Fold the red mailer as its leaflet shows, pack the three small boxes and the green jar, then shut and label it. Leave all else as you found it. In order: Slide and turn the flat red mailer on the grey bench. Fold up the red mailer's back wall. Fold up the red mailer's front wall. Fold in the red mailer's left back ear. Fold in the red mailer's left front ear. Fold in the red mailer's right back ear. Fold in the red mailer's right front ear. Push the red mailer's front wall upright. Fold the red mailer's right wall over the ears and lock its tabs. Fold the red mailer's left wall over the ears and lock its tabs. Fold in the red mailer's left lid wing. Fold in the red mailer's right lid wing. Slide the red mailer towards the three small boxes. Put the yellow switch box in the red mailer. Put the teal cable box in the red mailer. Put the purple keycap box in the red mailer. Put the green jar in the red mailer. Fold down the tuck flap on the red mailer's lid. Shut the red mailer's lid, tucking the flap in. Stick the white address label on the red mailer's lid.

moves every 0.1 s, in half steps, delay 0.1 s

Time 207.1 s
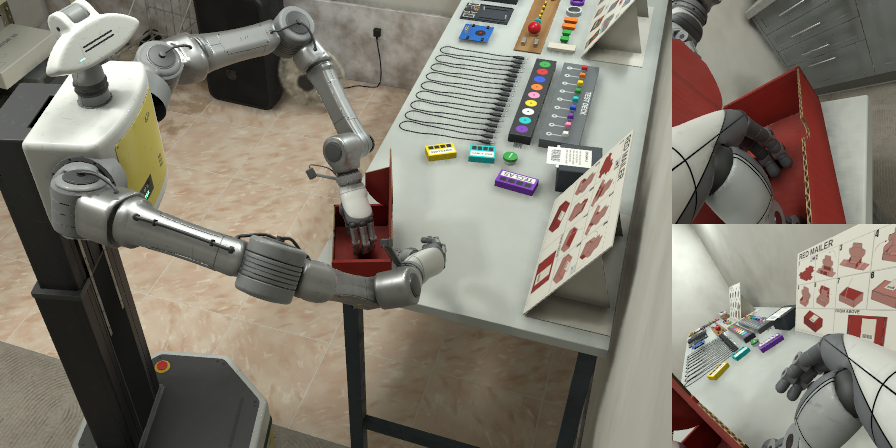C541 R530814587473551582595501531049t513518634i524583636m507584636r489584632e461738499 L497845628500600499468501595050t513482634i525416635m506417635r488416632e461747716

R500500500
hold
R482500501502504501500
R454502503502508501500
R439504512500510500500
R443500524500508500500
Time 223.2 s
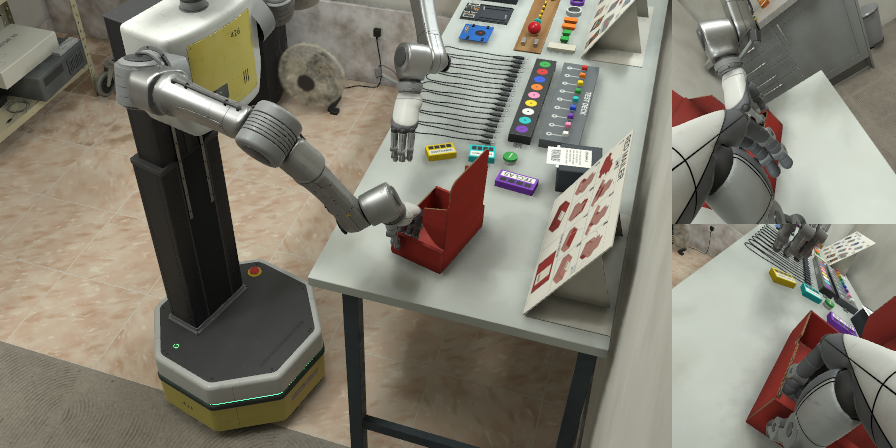C541 R526838621500600500561500579004t516536634i524557635m507556636r489557631e457723580 L532815683500600501520499598049t513482634i525417635m506417635r488416632e541722781

Rt499519493m499489494 B501534478
Rt499519493r500498499 B500527482
Rt499519493 B500520487
Rt499519493i499493497 B500513492
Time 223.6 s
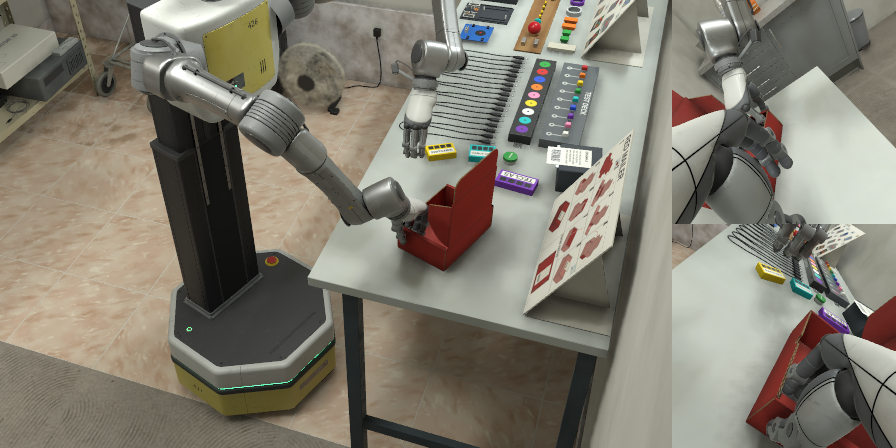C541 R530838624500600500566500575004t516536634i524557635m507556635r489557631e457723587 L539815685500600501527499596049t513482634i525417635m506417635r488416632e553722782

Rt499519493r500499500
Rt498519493
Rt498519494
Rt498519494
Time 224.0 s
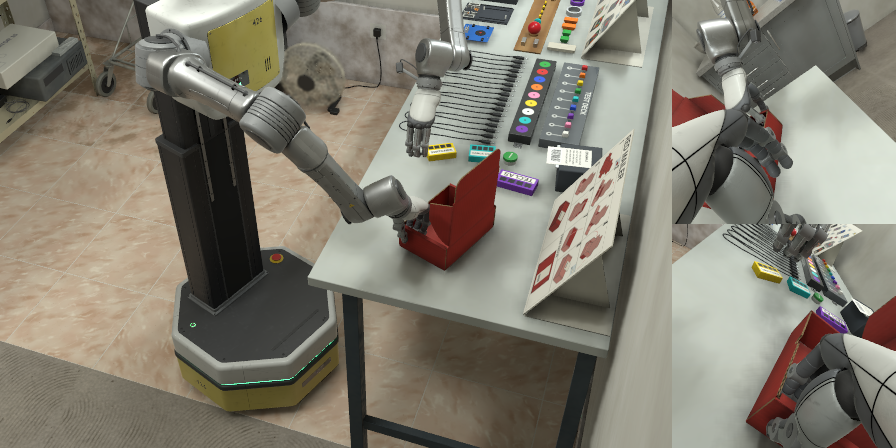C541 R530838624500600500566500575004t516536634i524557635m507556635r489557631e458723587 L540815685501600501528499596049t513482634i525417635m506417635r488416632e554722782

Rt498519494r500498499
Rt498519493
Rt498519493
Rt498519493r500499500
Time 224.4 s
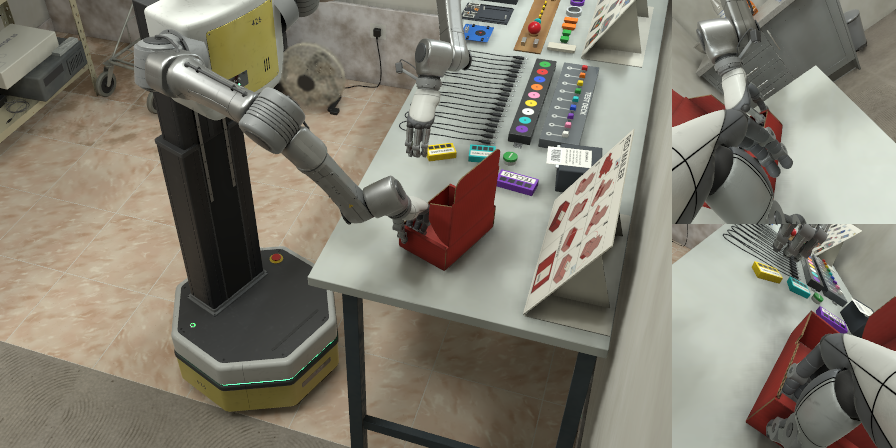C541 R530838624500600500566500575004t516536634i524556635m507556635r489557631e458723588 L540815686501600501527499596049t513482634i525417635m506417635r488416632e554722783

Rt498519494i499494498
Rt498519494
Rt498516495i499495498m499491495
R497496501t499507498i500498499m499496498r500499500
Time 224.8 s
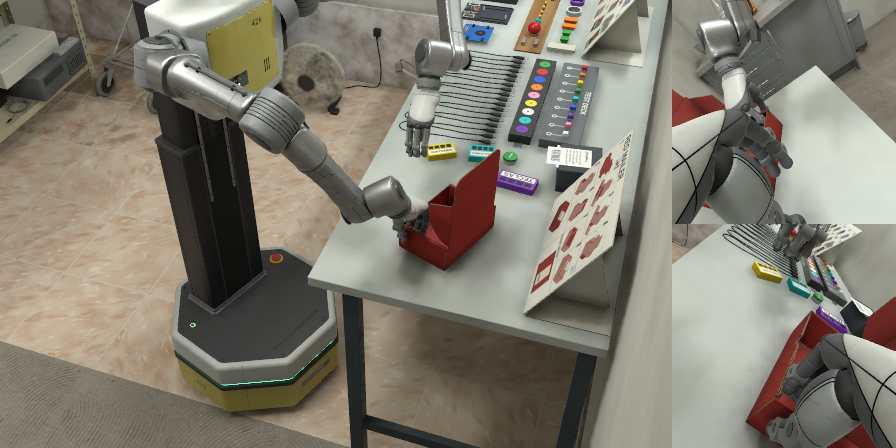C541 R530838624500600500566500575004t516536634i524557635m507556635r489557631e458723588 L540815685501600501528499596049t513482634i525417635m506417635r488416632e554722783

Rt500500499i500500499m500501500r500501500
R498494499t500499500i500501500
R496494498
Rt500499500i500501500m500501500r500502500
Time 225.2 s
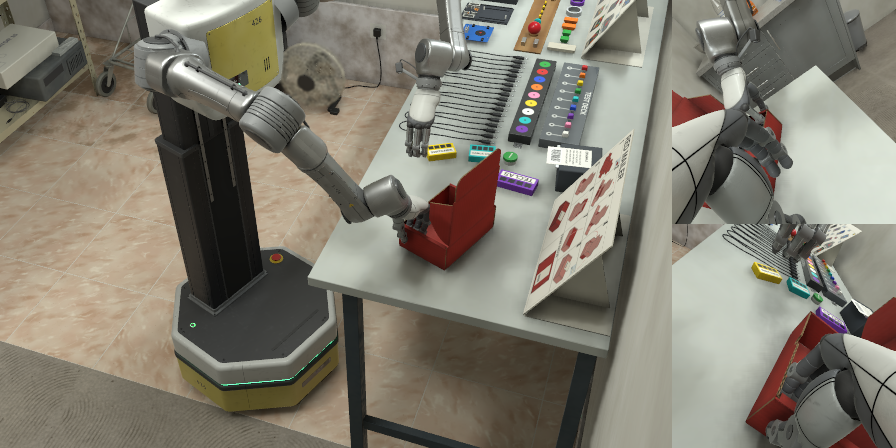C541 R530837624500600500566500575008t516533634i524558635m507558636r489558631e458723588 L540815686501600501528499596049t513482634i525417635m506417635r488416632e554722783

Rt500498500i500502500m500502500r500503500
R497498501t499495500i500508500m500508500r500508500
Rt499492500i500514500m500514499r500513500
Rt499491500i500514501m500515500r500513500
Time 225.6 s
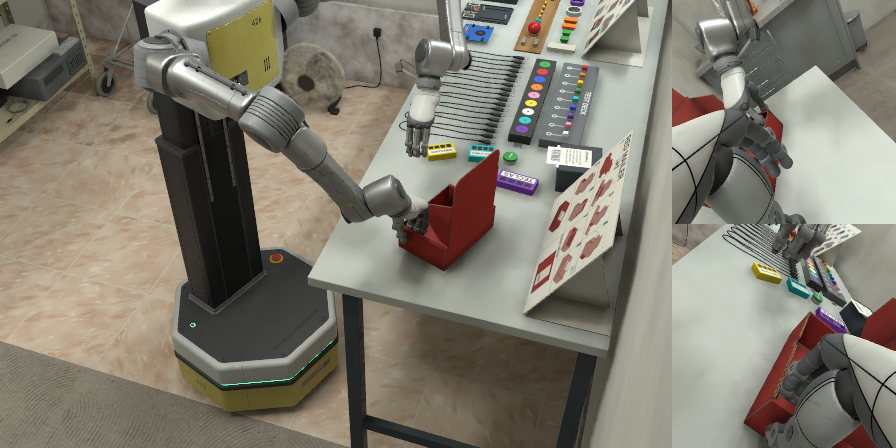C541 R530837624500600500566500575020t515529634i524565635m507565635r489565631e458723588 L540815686501600501528499596049t513482634i525417635m506417635r488416632e554722783

Rt499495500r500510500
Rt500499500
Rt500502500m499501500
hold
Rt500502500
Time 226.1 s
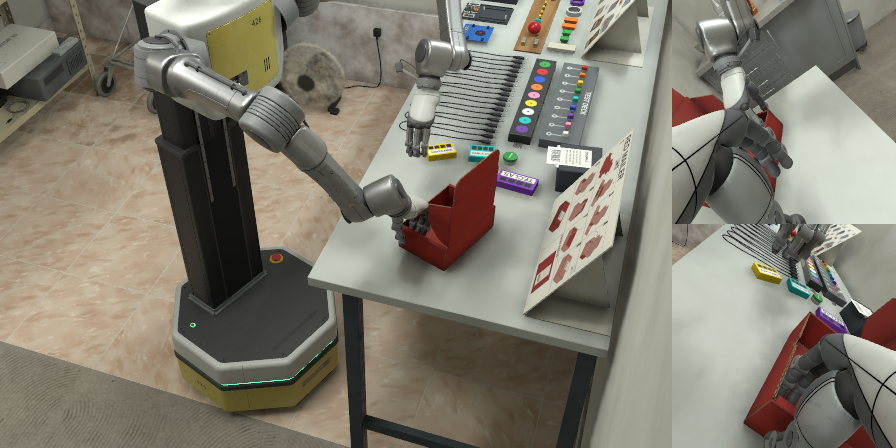C541 R530837624500600500566500575032t515526634i524574636m506575635r489575631e458723588 L540815686501600501528499596049t513482634i525417635m506417635r488416632e554722783

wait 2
R496468500 Lt499503500i500497500m500497500r500497500
R496438500 Lt499506500i500494500m500493500r500493500
R491418507 Lt498509500i500491500m500490500r500490500
R481416514 L500498506500498500500t498511500i500489500m500489500r500489500
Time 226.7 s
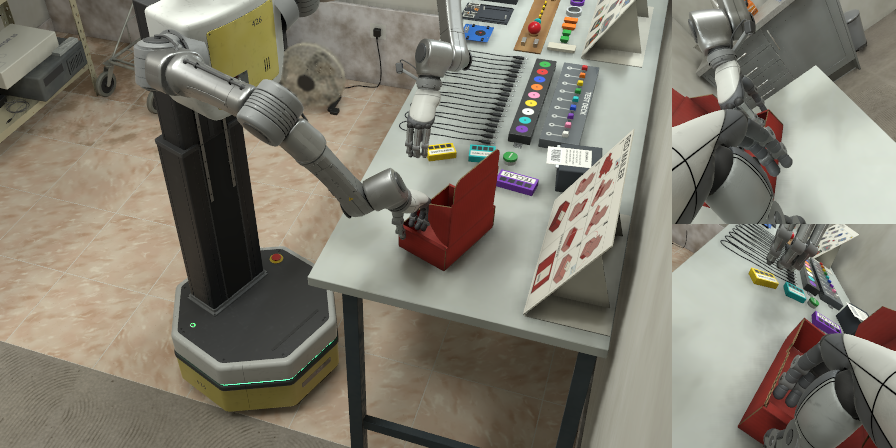C541 R530826625500600500566500575032t515527634i524574636m506575635r489575631e456713588 L540815685501600501528499596060t512487634i525411635m506411635r488410632e554722783

R475436509 L521504532500488500500
R471462501 L542510561498478499500
R466474493 L551514575498472499500
R462476487 L552514578500470500500
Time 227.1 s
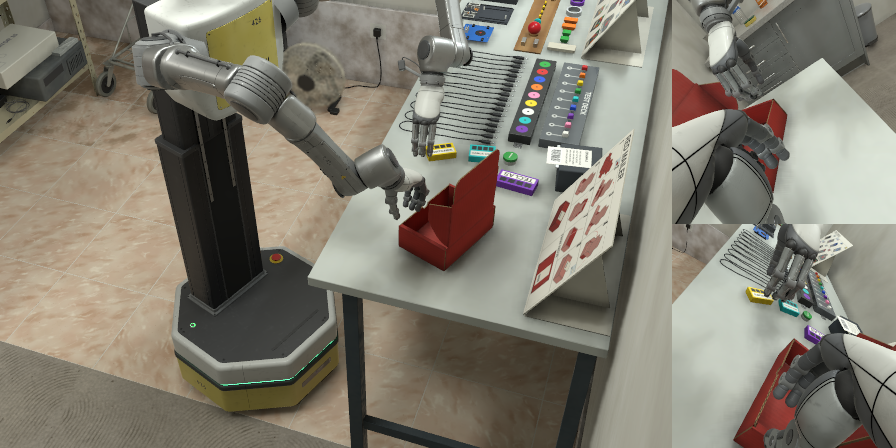C541 R524816625500600500566500575032t515527634i524574636m506575635r489575631e451703586 L548817697500600500513500599075t511495634i525403635m506403635r488403632e549721793

R457480478 L551512575500472500500
R454484470 L552512573501472498500
R451486462 L554514574501472498500
R446488458 L549512570498474499500
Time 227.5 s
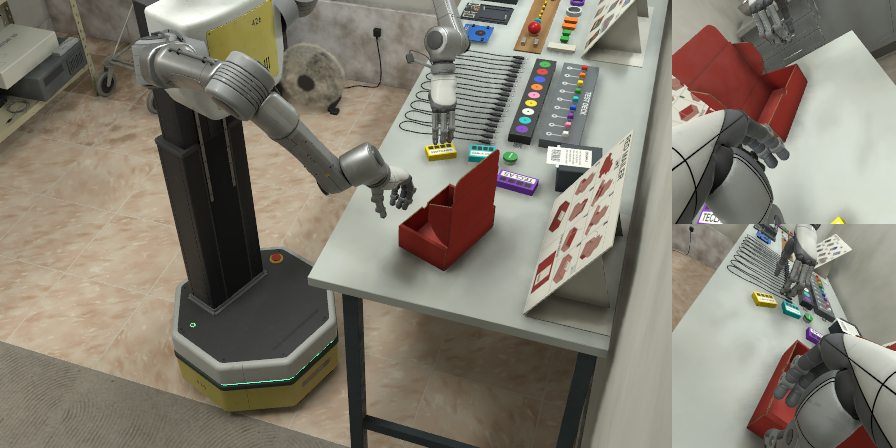C541 R516812620500600500566500575032t515527634i524574636m506575635r489575631e442699580 L559820711500600501494499600076t511495634i525403635m506403635r488403632e541719804

R441490450 L529508544498484499500
R437492444 L508502516501494498500
R432494433
R433498431
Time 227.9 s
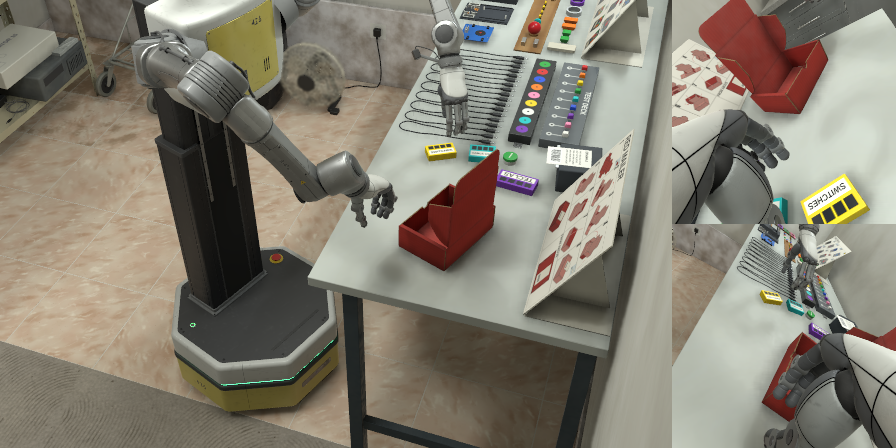C541 R503810609501600500566499575032t515527634i524574636m506575635r489575631e429695575 L564822719500600500484500599076t511495634i525403635m506403635r488403632e538718807

R457498457
R484498487
hold
hold
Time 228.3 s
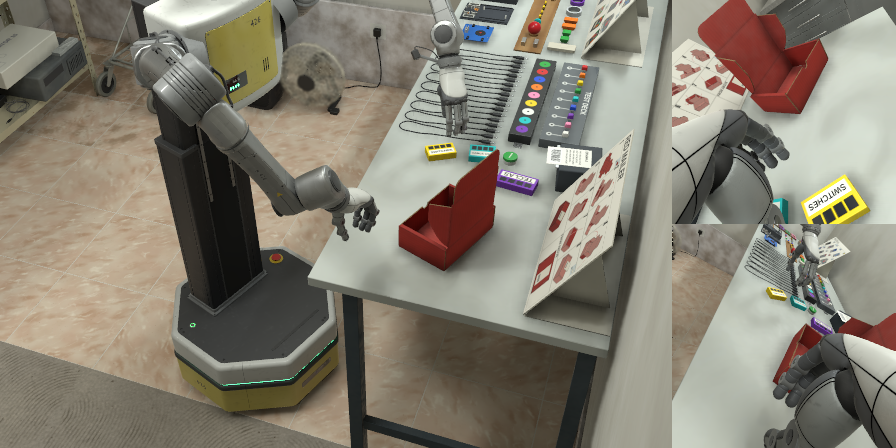C541 R496810601500600501566499575032t515527634i524574636m506575635r489575631e425694573 L564821719500600500484500599076t511495634i525403635m506403635r488403632e538718807

hold
hold
L494496498
L494496498
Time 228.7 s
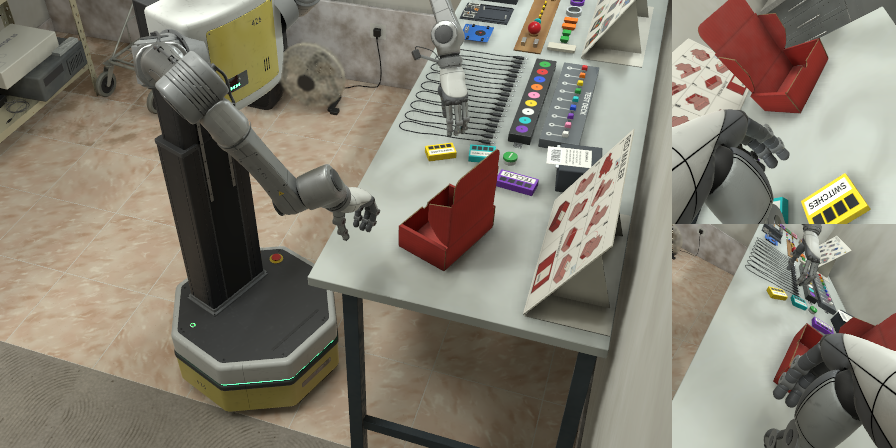C541 R496810601500600500566500575032t515527634i524574636m506575635r489575631e425694573 L564821719500600500484500599076t511495634i525403635m506403635r488403632e538718807

hold
L497498501
hold
hold
L476526501500502500500t501496500i500503500m500504500r500503500
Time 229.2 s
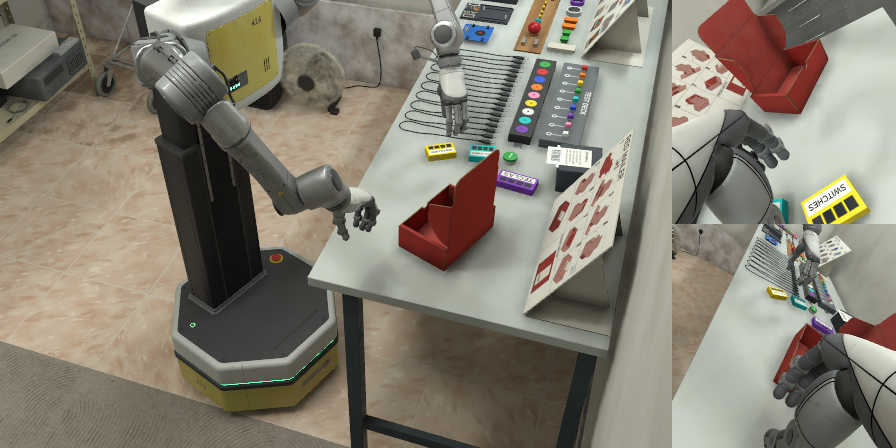C541 R496810601500600500566500575032t515527634i524574636m506575635r489575631e425694573 L564821719500600500484500599076t511495634i525403635m506403635r488403632e538718807

L457556500t501494500i500505500m500505500r500504500
L467566502m500505500
L487564501t500496500m500501500r500504500
L497554501t501488500i499507500m500504500
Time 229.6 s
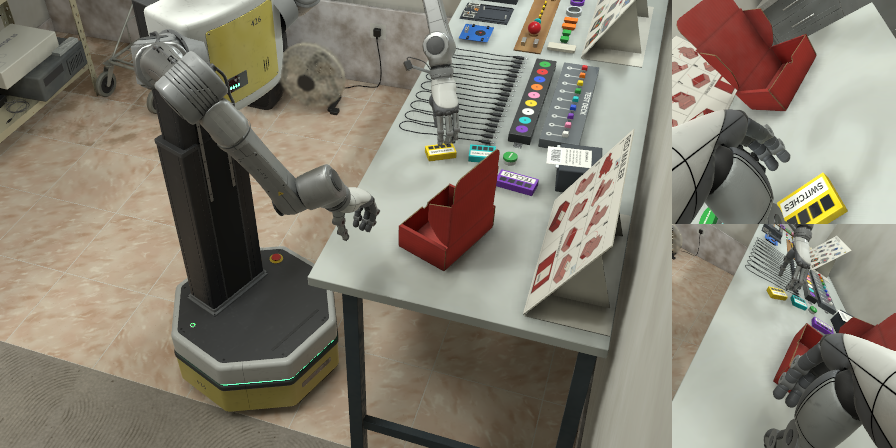C541 R496810601500600500566500575032t515527634i524574636m506575635r489575631e425694573 L558835719500600500485500599065t512489634i525408635m506408635r488407632e541727806

L497544501t500498500i500502500m500501500
L497534501t500502500i499500500
L496524498i500497500
L497512501
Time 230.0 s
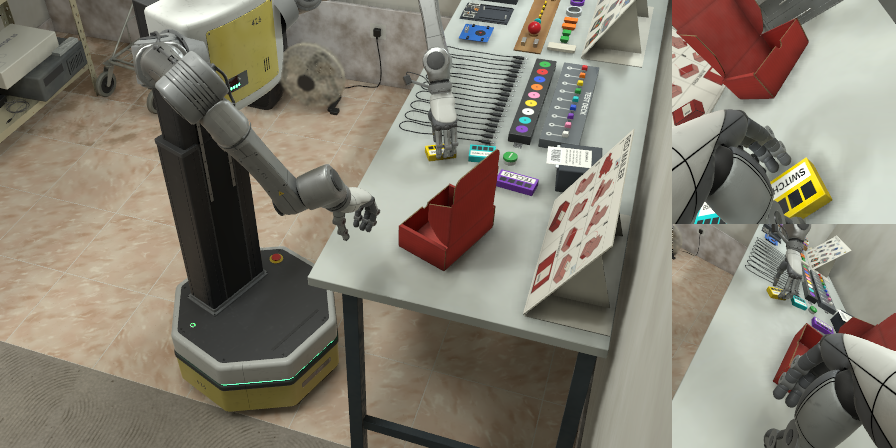C541 R496810601500600500566500575032t515527634i524574636m506575635r489575631e425694573 L558843719500600500485500599061t512487634i525410636m506409635r488409632e541735805

hold
hold
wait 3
L499498502
hold
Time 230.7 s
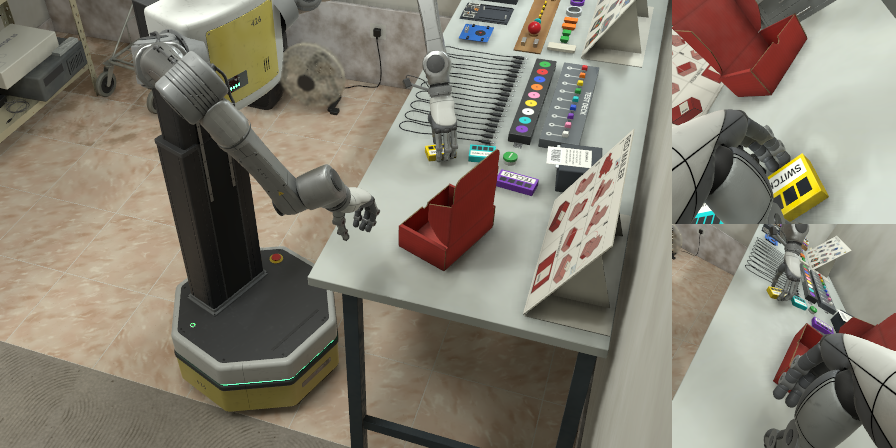C541 R496810601500600500566500575032t515527634i524574636m506575635r489575631e425694573 L559844719500600500485500599064t512489634i525409635m506409635r488409632e541735805

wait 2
Lt501496500i500503500m500503500r500503500
Lt501495500i500505500m500505500r500505500
Lt501495500
Lt501496500i500505500m500505500r500505500
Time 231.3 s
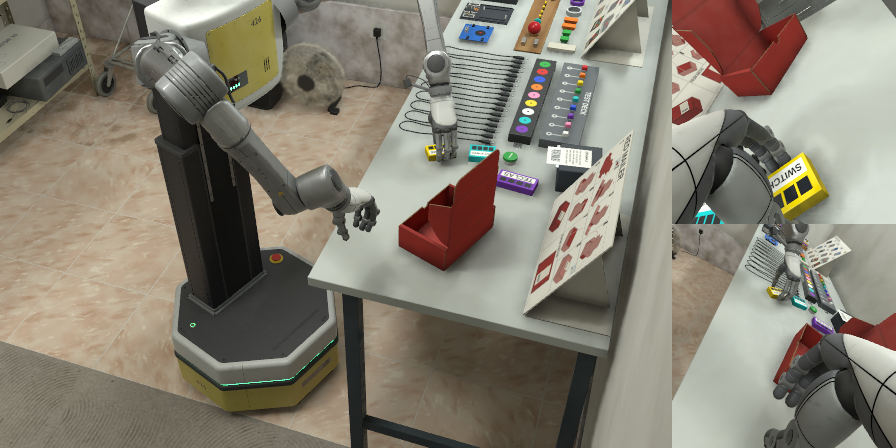C541 R496810601500600500566500575032t515527634i524574636m506575635r489575631e425694573 L559844719500600500485500599055t513485634i525413636m506413635r488413632e541735805

Lt501496500i500505500m500505500r500505500
Li500505500m500505500r500505500
Lt501497500i500505500m500505500r500506500
Lt501497500i500505500m500505500r500506500
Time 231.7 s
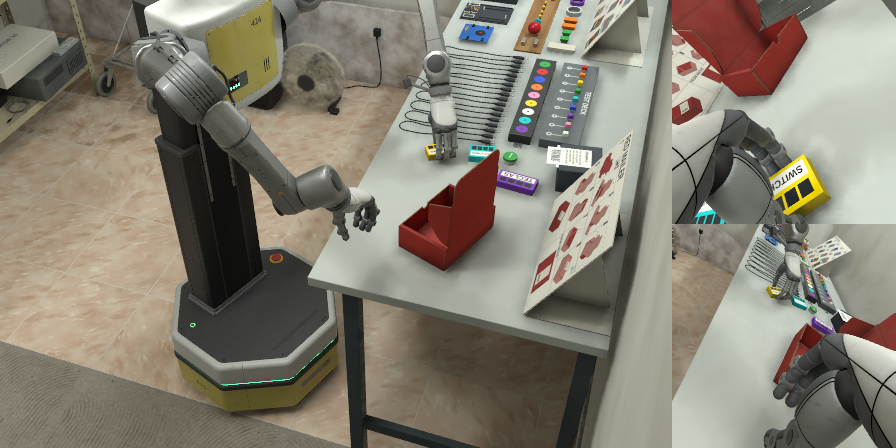C541 R496810601500600500566500575032t515527634i524574636m506575635r489575631e425694573 L559844719500600500485500599047t513481634i525419636m506419635r489419632e541735805

Lt500501500i500505500m500505500r500506500
Lt500497500i500501500m501500500r500501499
Lt501491499i500502499r500502499
Lt501486498i500503499m500500499
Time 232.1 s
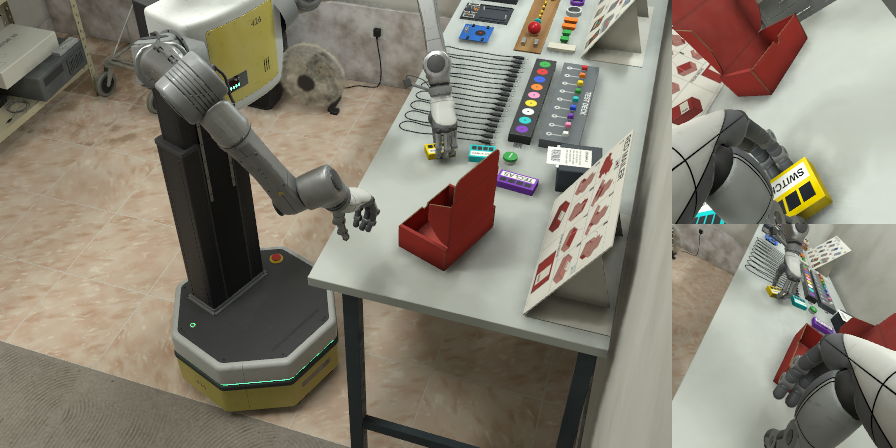C541 R496810601500600500566500575032t515527634i524574636m506575635r489575631e425694573 L559844719500600500485500599045t513482634i525421636m507420635r488421631e541735805

Lt501487498i500505499r500501500
Lt501488498i500507499m499504499
Lt501488498
Lt501489498r500502499
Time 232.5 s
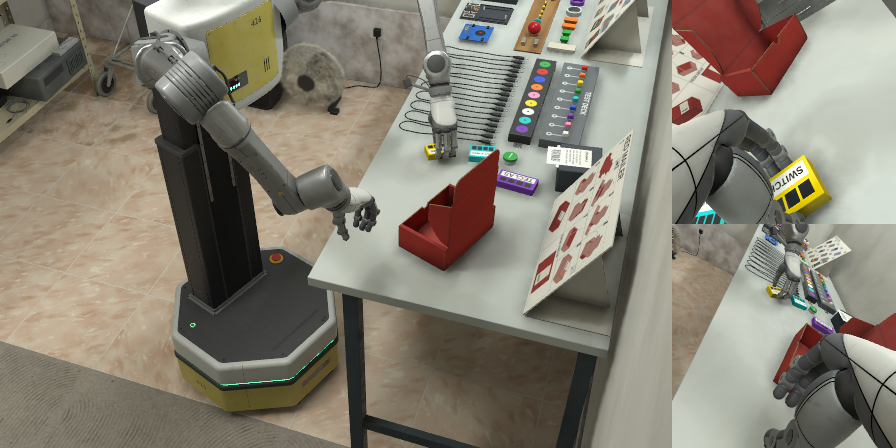C541 R496810601500600500566500575032t515527634i524574636m506575635r489575631e425694573 L559844719500600500485500599043t514480634i525421635m506420635r488420632e541735805

Lt501488498i499507499
L497482501t501488498
L497454501t501488498
L493434501t501488499r500501500
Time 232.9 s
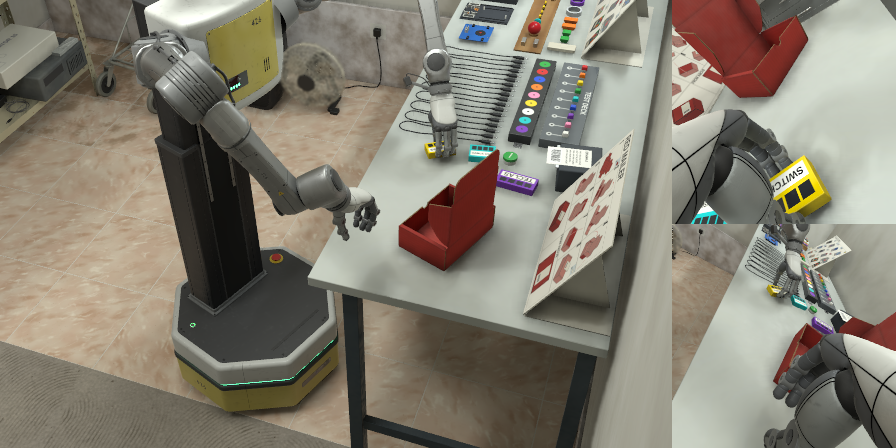C541 R496810601500600500566500575032t515527634i524574636m506575635r489575631e425694573 L559839719500600500485500599043t514480634i525421635m506420635r488421631e541731806

L483428504t501488499
L477432504t501488499
L476438505t501488498
L484446496498500499500t501488498
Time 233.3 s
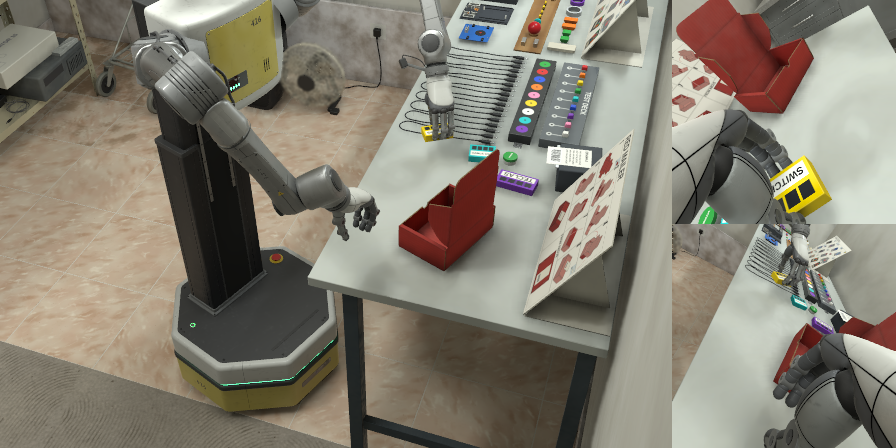C541 R496810601500600500566500575032t515527634i524574636m506575635r489575631e425694573 L554823720501600500485500599043t514480634i525421635m506420635r488420631e538718807

L496456477492498499500t501488498
L511464453486492498500t500488498
L520470430480488496500t500488498
L525472417477486493500t500488498
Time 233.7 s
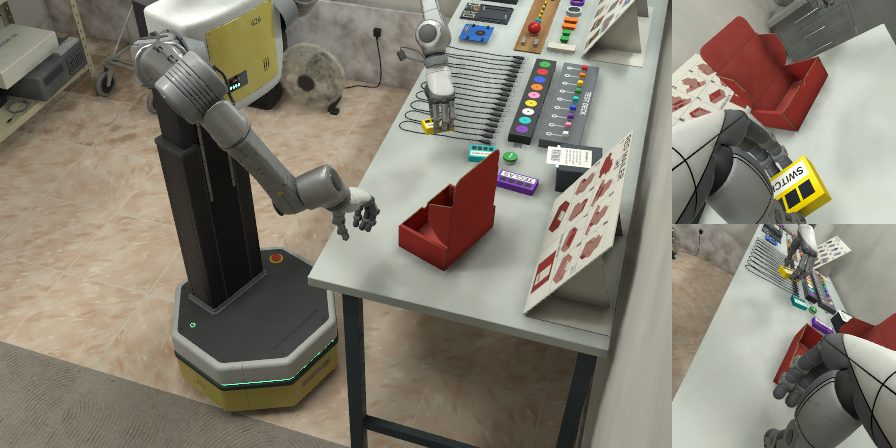C541 R496810601500600500566500575032t515527634i524574636m506575635r489575631e425694573 L557817710503599490480510597043t514480634i525421635m506420635r488420631e538717806

L525472417479484494500t500488498
L526470420480480496500t500488498
L528470425482478497500t500488498e536506450
L528472436486476497500t500488498e534498449
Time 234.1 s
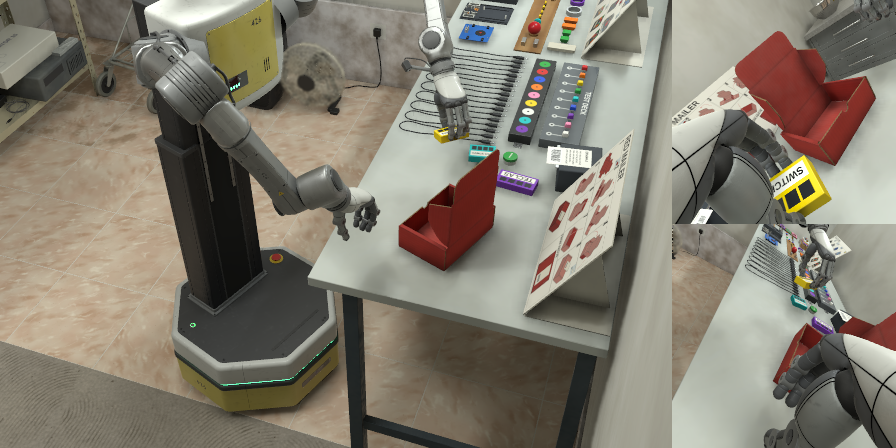C541 R496810601500600500566500575032t515527634i524574636m506575635r489575631e425694573 L565810690508597475465526590043t514480634i525421635m506420635r488420631e545719798

L526476442491476496500t500488498
L520486452496474498500t500488498
L513496462501474503500t500488498
L508504471505478504500t500488498
